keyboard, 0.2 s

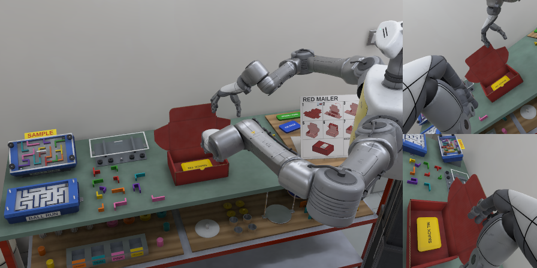R 117 954 1538, 0 100 1, -92 0 38, 90, tips 10 -2 134, 25 104 136, 6 104 135, -12 105 131. L 53 840 1081, -6 97 25, 22 26 -94, 0, tips 22 -47 87, 19 -52 134, 7 -47 80, -11 -43 71. Base. Camera 1274, 1 57 82, 100 -1 0

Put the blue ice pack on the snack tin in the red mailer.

R> d15 r5 w10 q8 x1
